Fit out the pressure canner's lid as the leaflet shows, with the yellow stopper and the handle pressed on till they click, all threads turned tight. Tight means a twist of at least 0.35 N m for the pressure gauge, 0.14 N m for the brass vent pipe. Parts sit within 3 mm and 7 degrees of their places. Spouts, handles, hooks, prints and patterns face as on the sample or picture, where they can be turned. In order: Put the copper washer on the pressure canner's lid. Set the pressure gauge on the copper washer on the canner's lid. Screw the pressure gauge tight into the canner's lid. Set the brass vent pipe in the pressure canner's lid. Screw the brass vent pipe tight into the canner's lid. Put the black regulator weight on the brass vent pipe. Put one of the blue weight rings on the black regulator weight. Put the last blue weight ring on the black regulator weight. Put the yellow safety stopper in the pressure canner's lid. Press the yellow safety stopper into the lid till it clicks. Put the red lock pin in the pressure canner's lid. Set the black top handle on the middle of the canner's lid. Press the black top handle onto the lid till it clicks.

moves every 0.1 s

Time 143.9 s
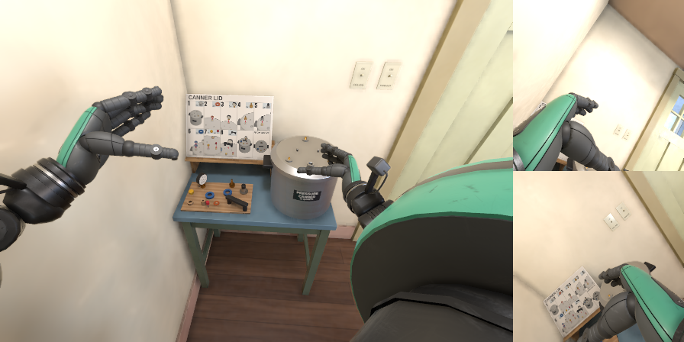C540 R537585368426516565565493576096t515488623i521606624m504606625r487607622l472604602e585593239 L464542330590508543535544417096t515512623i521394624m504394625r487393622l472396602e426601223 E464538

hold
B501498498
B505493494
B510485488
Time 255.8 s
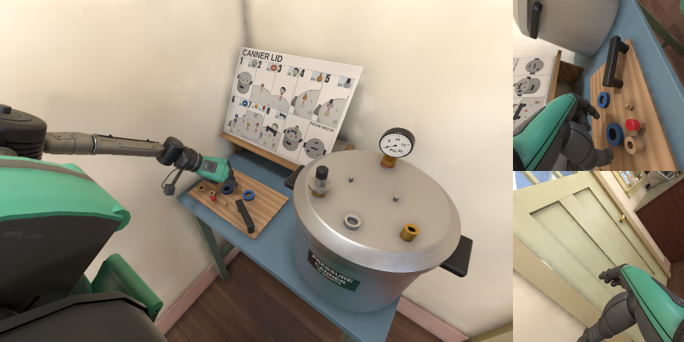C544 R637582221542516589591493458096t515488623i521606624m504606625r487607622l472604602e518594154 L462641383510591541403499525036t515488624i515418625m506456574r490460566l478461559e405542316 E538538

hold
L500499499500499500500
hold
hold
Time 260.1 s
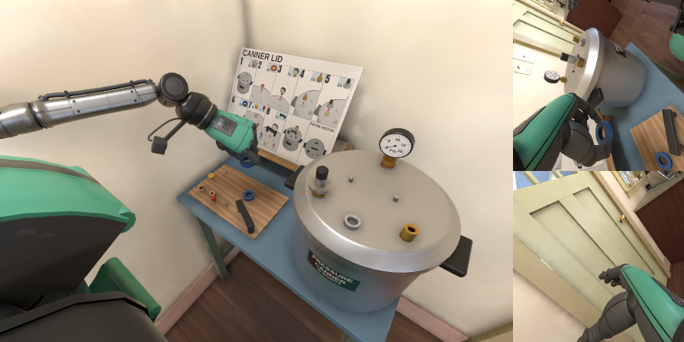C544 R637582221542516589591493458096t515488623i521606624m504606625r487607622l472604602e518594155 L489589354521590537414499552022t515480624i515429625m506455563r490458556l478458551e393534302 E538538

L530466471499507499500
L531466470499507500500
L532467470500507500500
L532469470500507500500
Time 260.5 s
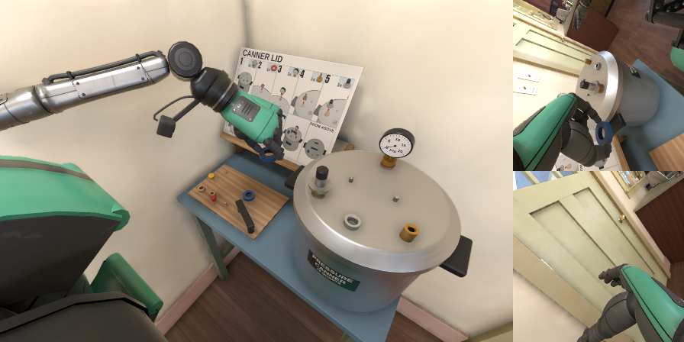C544 R637582221542516589591493458096t515488623i521606624m504606625r487607622l472604602e518594155 L502575342525591534420499560022t515480624i515429625m506455563r490458556l478458551e397534307 E538538

L532471470500507499500
L531474471500506499500
L529479474500505500500
L527484476499505500500
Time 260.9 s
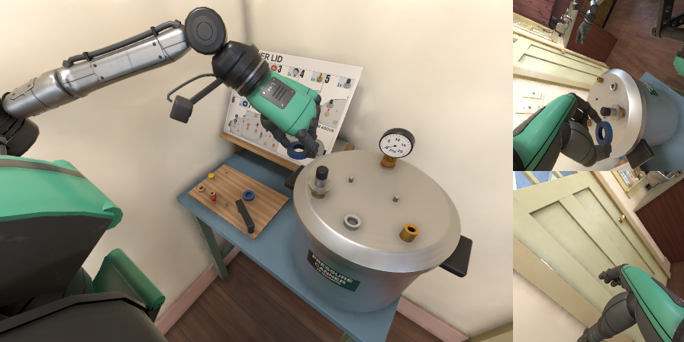C544 R637582221542516589591493458096t515488623i521606624m504606625r487607622l472604602e518594155 L515564330528590532426499567022t515480624i515429625m506455563r490458556l478458551e406535316 E538538

L523492479
L519499482500502499500
L511508489
L504513496
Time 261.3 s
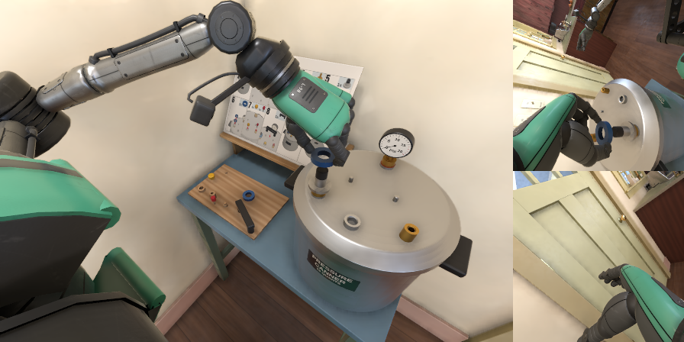C544 R637582221542516589591494458096t515488623i521606624m504606625r487607622l472604602e518594155 L523563322530590531428500569022t515480624i515429625m506455563r490458556l478458551e412536321 E538538

L500510500
hold
L500500500
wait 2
L500502500
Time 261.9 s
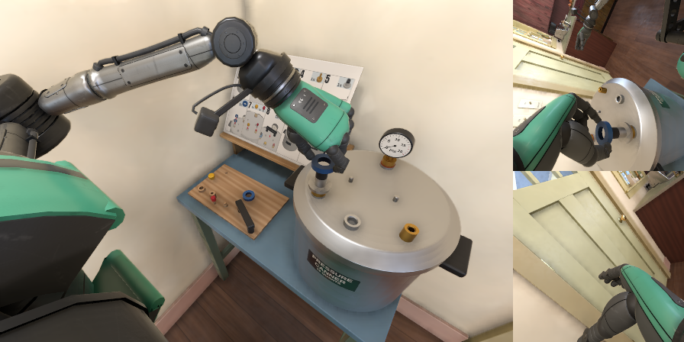C544 R637582221542516589591493458096t515488623i521606624m504606625r487607622l472604602e518594155 L523566322530590531428500570022t515480624i515429625m506455563r490458556l478458551e412536321 E538538

L500504501
L500507501
L500508500
L500509499
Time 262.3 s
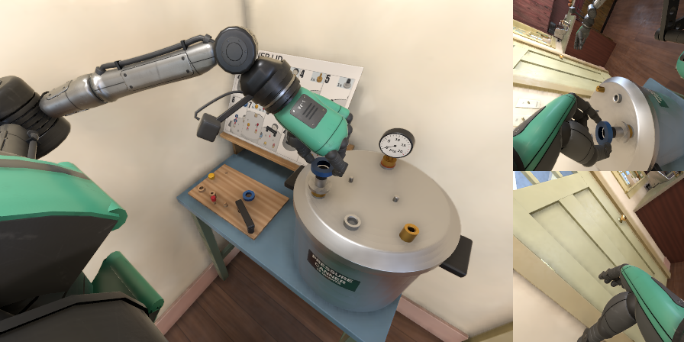C544 R637582221542516589591493458096t515488623i521606624m504606625r487607622l472604602e518594154 L523569322530590531428500569022t515480624i515429625m506455563r490458556l478458551e412537321 E538538

L500509500
L500510500
L500510500
L500510500
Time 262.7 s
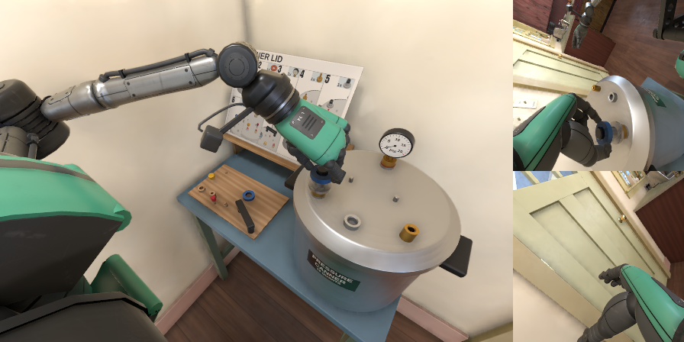C544 R637582221542516589591493458096t515488623i521606624m504606625r487607622l472604602e518594154 L523573322530590531428500570022t515480624i515429625m506455563r490458556l478458551e411538320 E538538

L500510500
L500509500
L500507500
L500504499
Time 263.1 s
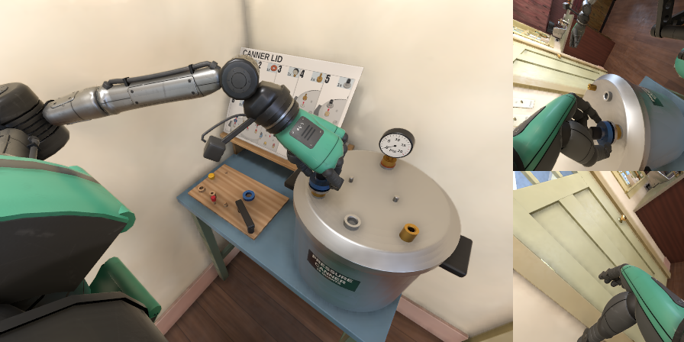C544 R637582221542516589591493458096t515488623i521606624m504606625r487607622l472604602e518594155 L523577323530590531428500570022t515480624i515429625m506455563r490458556l478458551e411538320 E538538

L500502499
hold
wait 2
Lt501492499i501507499
L500499500500499500500t499500500i500501500
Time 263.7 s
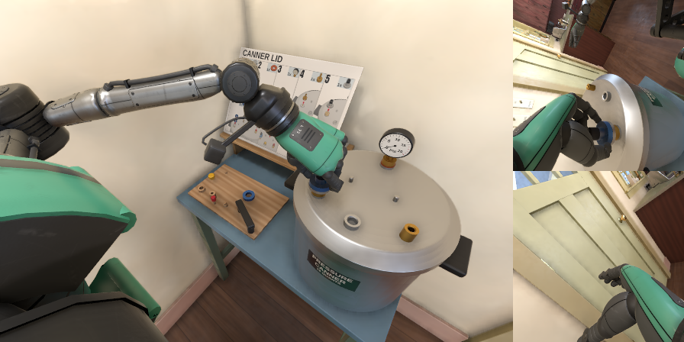C544 R637582221542516589591493458096t515488623i521606624m504606625r487607622l472604602e518594155 L523577322530590531428500570023t515480624i515429625m506455563r490458556l478458551e411538320 E538538

Lt500501500i500499500
L500499500501498500500t500502500i500499500
Lt500502500i500498500
L500498500500499500500t500503500i500497500
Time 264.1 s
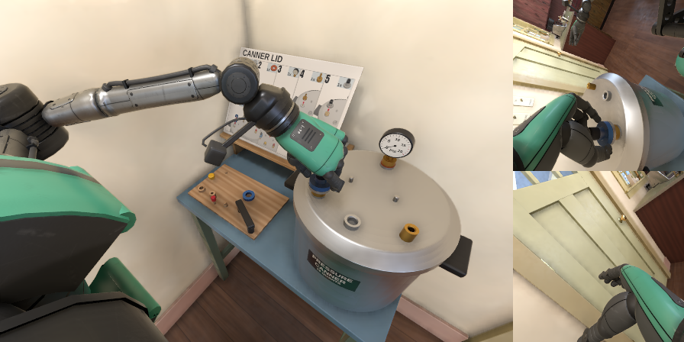C544 R637582221542516589591493458096t515488623i521606624m504606625r487607622l472604602e518594155 L523577322529590532427500568026t515482624i515427626m506455563r490458556l478458551e410538320 E538538

L500488500t500507500i500492500m500501504r500500503l500501501
L499477502500499500500t500506500m500502507r500501504l501502505
L498473512500498500500t500504500m500502508r501503504l500501504
L496476525500496500500m500500506r500502505l500501503
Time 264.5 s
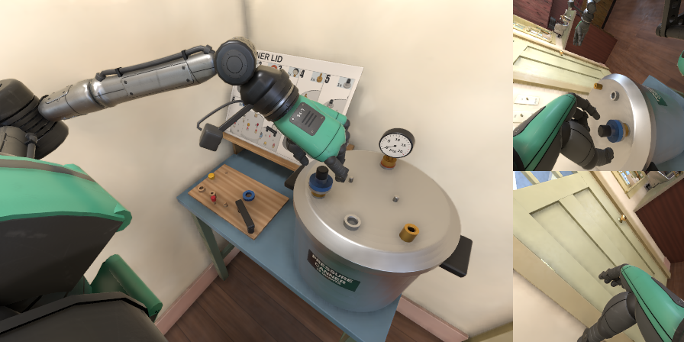C544 R637582221542516589591493458096t515488623i521606624m504606625r487607622l472604602e518594155 L523570324529590532425500567035t515488625i515419626m506457569r490459560l479460555e411537320 E538538

L492489538500492500500m500499505r500500504l500500502
L488501546500488500500r500500504
L484512549500486500500l500500502
L481517547500486500500r500500502
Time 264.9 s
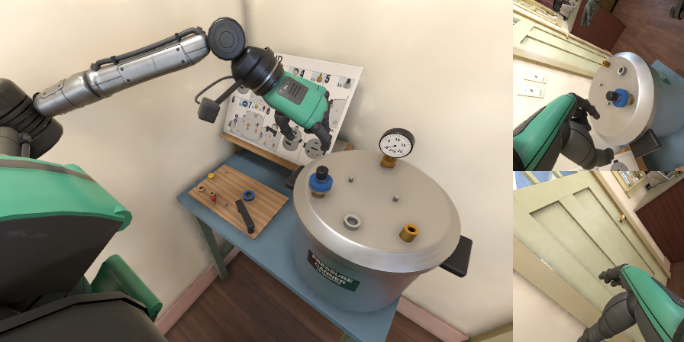C544 R637582221542516589591493458096t515488623i521606624m504606625r487607622l472604602e518594154 L518569342523590536416500555036t515489625i515419626m506456574r490460564l478460557e409537319 E538538

L478522543500485500500l500500502
L475526539500484500500r500500501
L474530534500484500500l501500501
L473534530501484500500l501500501
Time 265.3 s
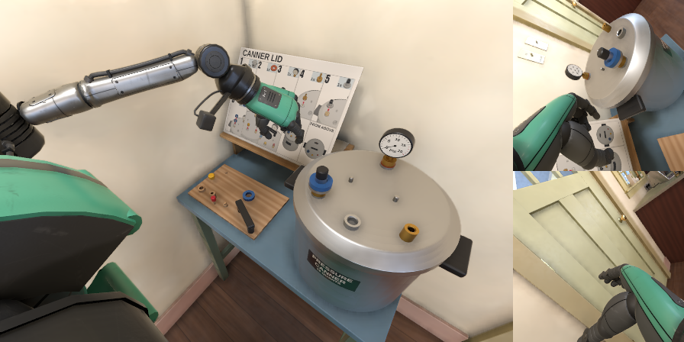C544 R637582221542516589591493458096t515488623i521606624m504606625r487607622l472604602e518594154 L508580359515591540406500535036t515489625i515419626m506456574r490460566l478460559e404537315 E538538

L472537525501483500500
L472540521500483501500l500501501
L473542517500483501500
L475545514500484500500
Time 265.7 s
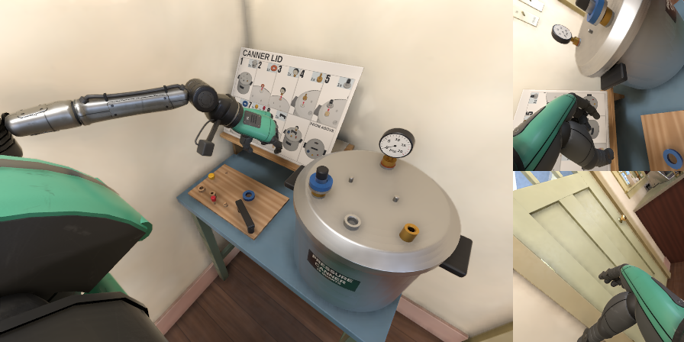C544 R637582221542516589591493458096t515488623i521606624m504606625r487607622l472604602e518594155 L496596369504591542401499511036t515489625i515419626m506456574r490460566l478461560e400536311 E538538

L477547510500484500500
L480548508500484500500
L483548506501486500500
L487547505501487500500
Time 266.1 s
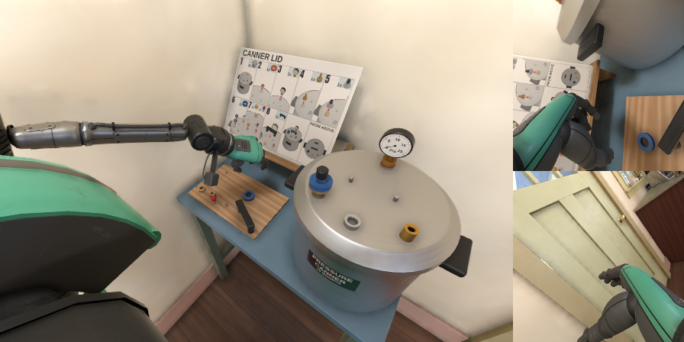C544 R637582221542516589591493458096t515488623i521606624m504606625r487607622l472604602e518594155 L487616372495591542401500489036t515489625i515419626m506456574r490460566l478461560e400538311 E538538

L491543504500488500500
L494538503500490500500
L496533503501493500500
L497528502501495500500
